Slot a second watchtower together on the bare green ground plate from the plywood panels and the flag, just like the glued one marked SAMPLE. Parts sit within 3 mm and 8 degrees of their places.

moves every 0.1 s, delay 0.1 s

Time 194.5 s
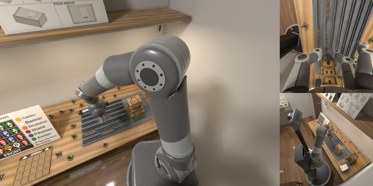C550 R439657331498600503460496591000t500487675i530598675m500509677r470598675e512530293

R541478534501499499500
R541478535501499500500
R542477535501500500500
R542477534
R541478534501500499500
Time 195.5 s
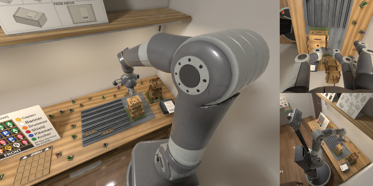C550 R481636366497600507459492591000t500487675i530594676m500509677r470594676e528525285

R502519502
R500510499
hold
hold
hold
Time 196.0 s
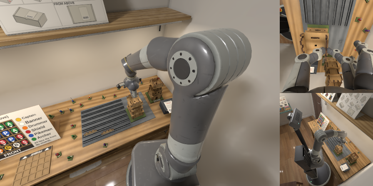C550 R485645369497600507458492591000t500487675i530594676m500509677r470594676e528526290

R500500500501500500500
R500501500501500501500
R500503500501500501500
R501504500
R500505499
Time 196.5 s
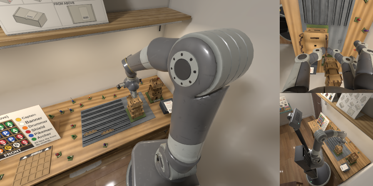C550 R485646369496600509458491590000t500487675i530594676m500509677r470594676e528526289

R500505499
R500505500
R500504501
R500503500
hold
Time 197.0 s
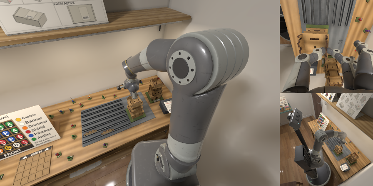C550 R485649369496600509459491591000t500487675i530594676m500509677r470594676e528526291

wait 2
Rt500509496m500486493
R501500500t500503499m500495498
Rt500499500m500501500
R500500500t500498500m500502500
Rt500496500m500503500
Rt500495500m500503500
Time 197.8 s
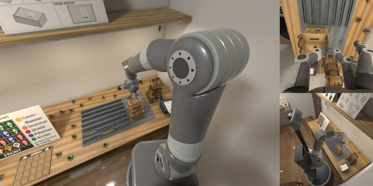C550 R485649369496600509459491591003t500486675i530594676m500512678r470594676e528526291

Rt500494500i500514493m500506500r500513493
Rt500497500i500517491r500517491
Ri500521488r500522488
Ri500515490r500515491
Ri500512491r500512491
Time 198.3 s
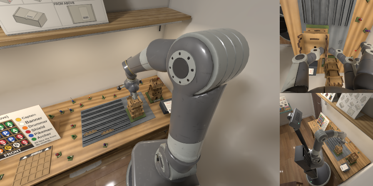C550 R485649369496600509459491591014t500480676i530613666m500518678r470615665e528526291

Ri500509493r500507494
R500497500r500505496
R500488500r500505496
R499478499r500503497
R491468494
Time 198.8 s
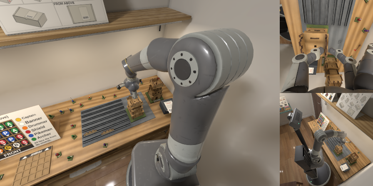C550 R485645369496600509458490590015t500480676i530625657m500518678r470623659e528526289

R480467487r500502498
R467488479499500499500r500504496
R457513473498500499500r500504496
R453527471498500499500
R453529470498500500500r500504496
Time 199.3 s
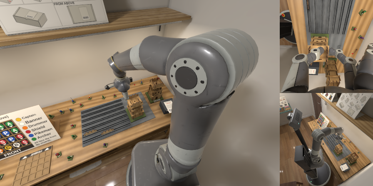C550 R469640359497600507459492591015t500480676i530625657m500518678r470622659e526525285

R454528470498500500500r500503497
R455528471
R454528470499501500500e477511521
R454528470499501500500e474514521
R454528471499500500500e469516517
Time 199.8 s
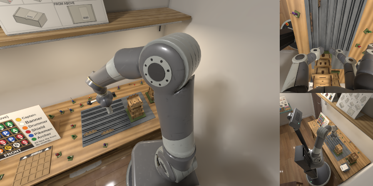C550 R443656342499600504460496591015t500480676i530624657m500518678r470621660e514530296

R454528470498500501500
R454527470498500501500r500503497
R454527471
R455528471499500500500
R458528472r500503497
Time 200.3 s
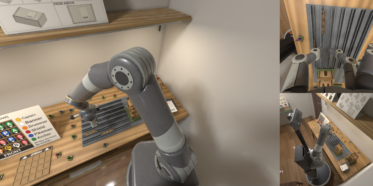C550 R419670327500600502460498592015t500480676i530624657m500518678r470620661e494541303

R465527478499500501500
R474526484
R486523492r500503497
R495519497
R499510500r500503497
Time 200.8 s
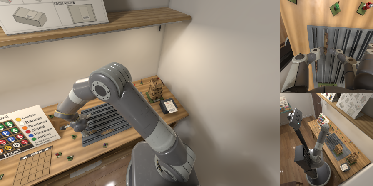C550 R403686316501600500460500592015t500480676i530624657m500518678r470618662e478553305

Rr500503497
Rr500503497
hold
Rr500505496
Rr500506495
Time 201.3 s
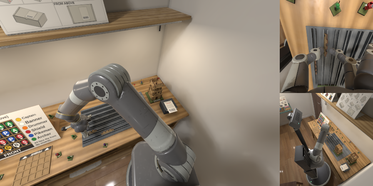C550 R402688316500600500460500592015t500480676i530624657m500518678r470615665e477554305

R500504500
R500511500500501500500r500505496
R500515500r500505496
R501515500r500505496
R501511500r500503497
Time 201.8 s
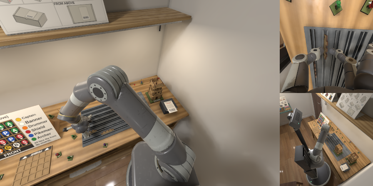C550 R402693316500600500461500592015t500480676i530624657m500518678r470622660e475556306

R501504499
R501500498t500504500m500495500r500502498
R502499497
Rt500504500
Rt500504500m500495500
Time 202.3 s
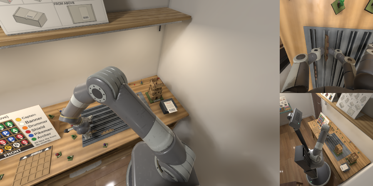C550 R403695315500600500461500592008t500483676i530624657m500514678r470624657e474557306

Rt500504500m500495500
Rt500504500m500495500
Rt500501500m500499499
R500494500t500505498i500498501m500491496r500497503
R500484500t500509495i500495505m500484492r500493506
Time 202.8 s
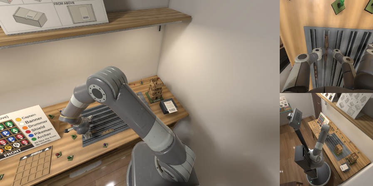C550 R403694315500600500461500592002t500486676i530624657m500511678r470625657e474557306

R502470501500501499500t500512494i500493506m500480490
R505457502500503499500i500492506m500481491r500492506
R513452506500507500500t500512495i500492506r500492506
R525453512501513500500i500492506r500492506
R535459518501519499500i500492505r500492505
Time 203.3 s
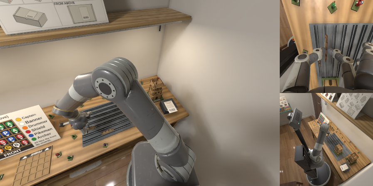C550 R407674317500600501469499595000t500487675i530614666m500510677r470614666e483547302

R542467522501524498500i500492505r500492505
R546473525502527498500i500492505r500492505
R548474525502527498500i500492505r500492505
R548473525501527498500
R548473526502527498500
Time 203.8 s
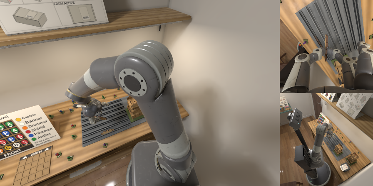C550 R431656330502600504515496599000t500487675i530602674m500510677r470602673e502533293

R548474526502527498500
R548474525502527498500
R547473525502527498500
R547473525502527498500
R547474526502527498500
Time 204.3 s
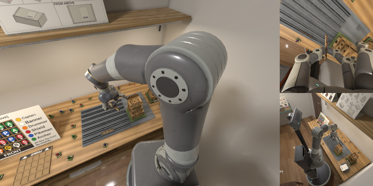C550 R457641344506600505563492578000t500487675i530599675m500510677r470600675e517526283

R546476525502526498500
R541485523501524499500
R533500518501519499500
R522511512501512498500
R509516505
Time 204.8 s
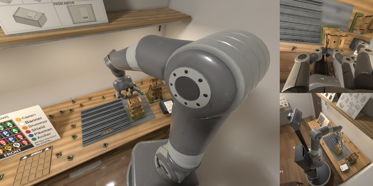C550 R479634355510599505589489544000t500487675i530599675m500510677r470600675e525524279

R502514501501501499500
hold
R500501500500500500500
hold
hold
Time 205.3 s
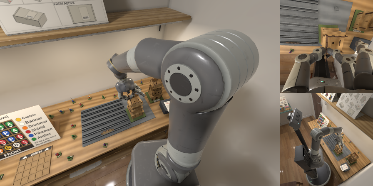C550 R480639356511599505590488542000t500487675i530599675m500510677r470600675e523524282

R500500500
R501502501500500501500
R501504501
R501506500
R500506500
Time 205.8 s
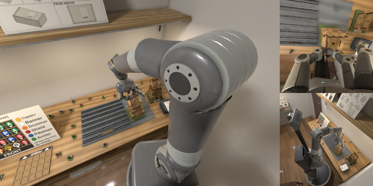C550 R480640356510599504590489542000t500487675i530599675m500510677r470600675e523524282

R500505500
R500505500
R500506500
R500506500
R500506500
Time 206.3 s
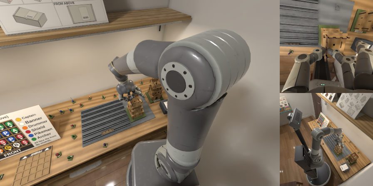C550 R480643356510599504590489542000t500487675i530599675m500510677r470600675e523525283

R500505500
R500505500
R500505500
R500505500
R500506500
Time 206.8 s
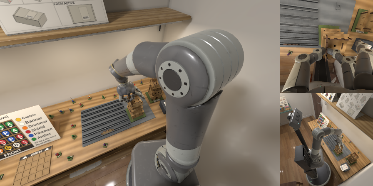C550 R480646356510599504590489542000t500487675i530599675m500510677r470600675e522525285

R501505500
R501504500
R500503500
hold
hold
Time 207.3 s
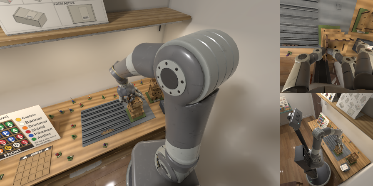C550 R480649356510599505590489542000t500487675i530599675m500510677r470600675e521526286

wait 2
Rt500506497m500490496
Rt500501500m500499500
Rt500498500m500501500
Rt500497500m500502500
Rt500496500m500503500
Rt500495500i500507496m500505500r500507496
Ri500514491m500505500r500514491
Ri500514491r500519487
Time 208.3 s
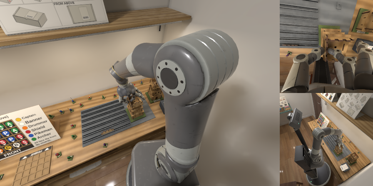C550 R480649356510599505590489542009t500482675i530602673m500515678r470603673e521526286

Ri500514490r500517488
Ri500513490r500512491
Ri500510492
Rr500503497
R500494500i500503497
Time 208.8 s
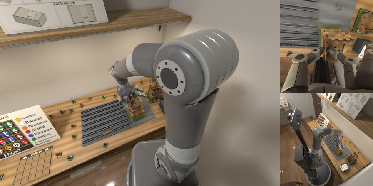C550 R480649356510599505590489542014t500481675i530622659m500517678r470623659e521526286

R500484499r500503498
R497475496500496501500r500504496
R490469491499490501500t500499501r500503497
R482475484498483500500
R476491479498477500500
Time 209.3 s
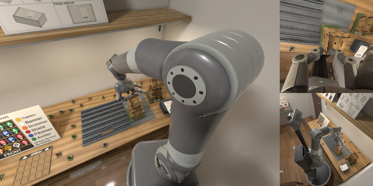C550 R477637354508600505585490552014t500480676i530624657m500517678r470625657e524524280

R473504478498474500500
R473510478498474501500
R473511477497474501500
R474511476498474501500
R474511477498473501500
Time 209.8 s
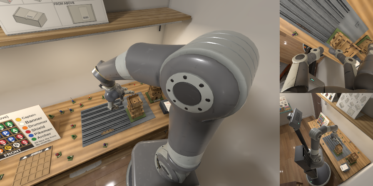C550 R462640341505600505550493587015t500480676i530624657m500517678r470625657e523524279

R474511477498473501500
R473510477498474502500
R473510477497474502500
R474512477497474501500
R473516477498474501500
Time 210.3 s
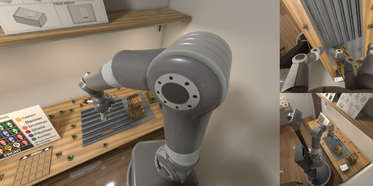C550 R447646328502600502499498600015t500480676i530624657m500517678r470625657e518525281

R476527479499477501500
R481542483499481501500
R486552489498487501500
R492555494499492501500
R497551496500496501500
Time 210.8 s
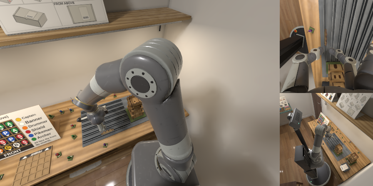C550 R436664319501600500465501594015t500480676i530624657m500517678r470625657e505531290

R499543498500499501500
R500534500
R501525500
R501515500501500501500
hold
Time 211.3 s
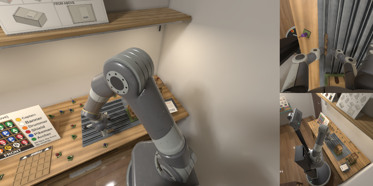C550 R435687317501600499461501592015t500480676i530624657m500517678r470625657e493540299

hold
hold
hold
R500507500
R500514500
R500516500500500501500
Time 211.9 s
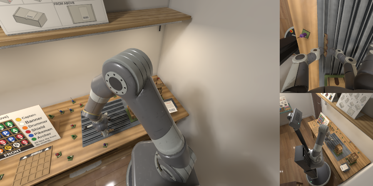C550 R435689318500600500461500592015t500480676i530624657m500517678r470625657e491541300

R501513500
R502507499
R501502498500500500500t500505500m500497500
R501500497m500496500
R501499497t500506500m500496500
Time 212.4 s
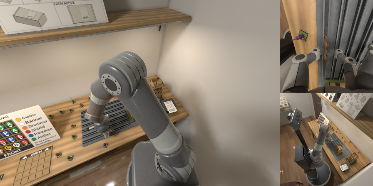C550 R435695317500600500461500592015t500480676i530624657m500517678r470625657e488543302

Rt500506500m500496500
Rt500506500m500496500
Rt500506500m500496500
Rt500502499m500497499
R501498500t500506497i500495504m500489495r500495504
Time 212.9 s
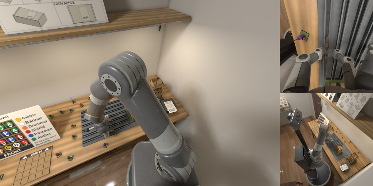C550 R436695316500600500461500592002t500488677i530624657m500513678r470625657e489543301

R501490500t500511494i500493506m500481491r500493506
R500478500t500513493i500492506m500480490r500493506
R501463501500501500500t500513494i500492506m500480491r500492506
R502451502i500492506r500492506
R504445503500503500500i500492505r500492506
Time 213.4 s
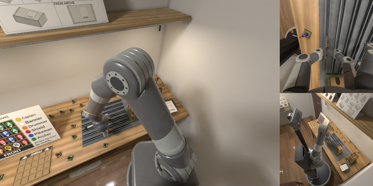C550 R436687316500600500461500592000t500489675i530617663m500511677r470618662e495538298

R508443506500506499500i500492505r500492505
R516446512501511499500i500492505r500492505
R524453518501517499500i500492505r500492505
R531465524501522498500i500492504r500492505
R535476528502525498500i500492504r500493504
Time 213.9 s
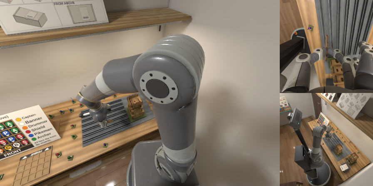C550 R443655322499600502478498597000t500489675i530604671m500511677r470605671e513527284

R537481530502527498500i500493504
R539481530503527498500
R539480530503527498500
R538480529503527498500
R537481530503527498500r500498500
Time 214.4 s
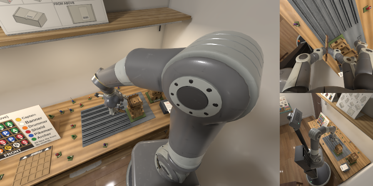C550 R464643338504600506528494596000t500489675i530595676m500511677r470598675e524524277

R537481530503527499500
R538481530503527499500r500498501
R538481529503527498500
R536483529503526498500
R534489527502524498500
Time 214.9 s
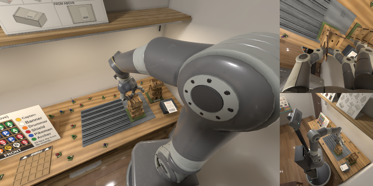C550 R485632354509599508572489568000t500489675i530595677m500511677r470596676e529523274

R527505521502519498500
R518520515502513499500
R509524507501507499500
R503519502
R500511500
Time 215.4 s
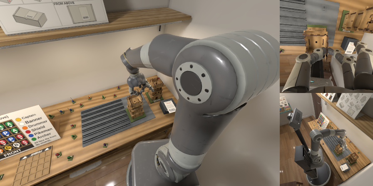C550 R497636364513599507590486542000t500489675i530595677m500511677r470596676e528524280

hold
hold
hold
R501501500500500501500
R501502501499500503500
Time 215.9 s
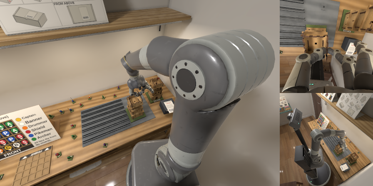C550 R497639364513599507590485542000t500489675i530595677m500511677r470596676e527524281

R501503501498500504500
R500505500
R500506500
R499506500
R500505500
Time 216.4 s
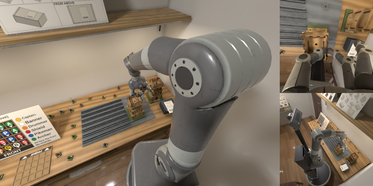C550 R497642365509599505590489542000t500489675i530595677m500511677r470596676e527524283

R500505500
R500505500
R500506499
R501506500
R501505500
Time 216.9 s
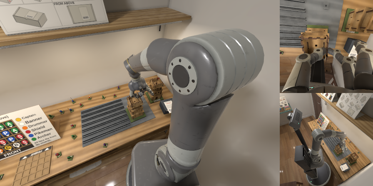C550 R497645364509599505590489542000t500489675i530595677m500511677r470596676e526525284

R500505500
R500506500
R500506500
R500505500
R500503500
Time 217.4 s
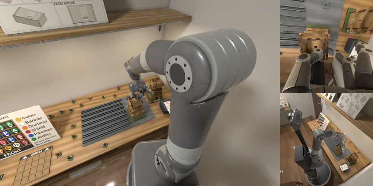C550 R497648365509599505590489542000t500489675i530595677m500511677r470596676e525525286

hold
R500501500
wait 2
Rt500509496m500484493r500499500
Rt500503499m500494498r500499500
R500500500t500499500m500501500r500501500
Rt500498500m500502500r500501500
Rt500497500m500503500
Rt500496500m500504500
Rt500493500i500515492m500505500r500514492
Ri500517491m500503500r500521487
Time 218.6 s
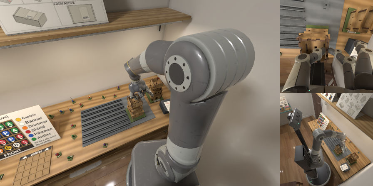C550 R497649365509599505590489542006t500486676i530595677m500515678r470596676e525525286

Ri500517490r500520487
Ri500514490r500515489
Ri500511492r500510492
Ri500510491
R500498500r500504497
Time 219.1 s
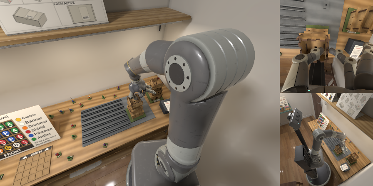C550 R497649365509599505590489542015t500480676i530616664m500518678r470619662e525525286

R500490500i500505496r500502498
R500481501500499500500i500505496
R498473509499493500500
R496471520498485501500t500495500i500503497m500505500
R493480529498479501500t500487500m500513500
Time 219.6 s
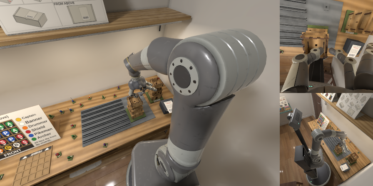C550 R497643365509599505589490544015t500480676i530623659m500518678r470624657e526524284

R492493533497476501500
R492501535497475502500m500508500
R492505535497475502500t500496500
R493507534498476502500
R492508532498477503500
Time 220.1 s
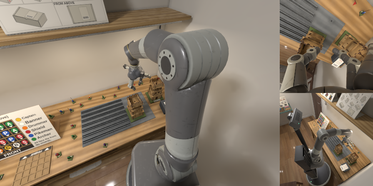C550 R493636384504600503559495580039t500468676i530625657m500530678r470624657e523529297

R494508528499480502500
R495508523499484502500
R495507517499489501500
R496506513500494501500
R498503506
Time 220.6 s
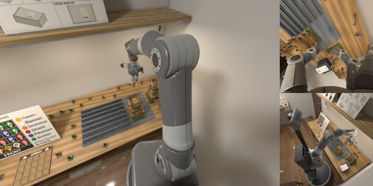C550 R489641398501600499528500596040t500467676i530625657m500530678r470624657e521536312

R500501501501500500500
hold
hold
Rt500497501m500503501
Rt500483505m500517504
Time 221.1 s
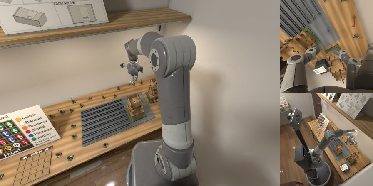C550 R488642400500600500526500597040t500467676i530625657m500530678r470624657e521537314

Rt500461506m500539505
Rt500448501m500546501
Rt500456496m500542496
Rt500474495m500526495
Rt500485495
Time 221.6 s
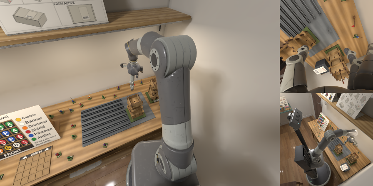C550 R488642400500600500526500597133t500421681i530625657m500577682r470624657e521537313

hold
hold
R499502504501490500500t500508499m500492499
R497503508503479500500t500513500m500488500
R496504509504475500500
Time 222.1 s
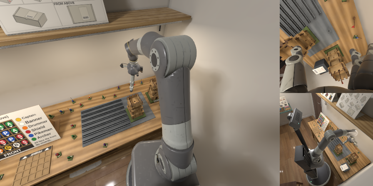C550 R488642400500600500524500597152t500406676i530625657m500590679r470624657e521537314

R497504509504474499500t500508498m500490499
R497504510504473499500t500507499m500490499
R496505512505473500500t500507499m500489499
R497506511505474500500t500507500m500488500
R497505510504474500500t500507500m500487500
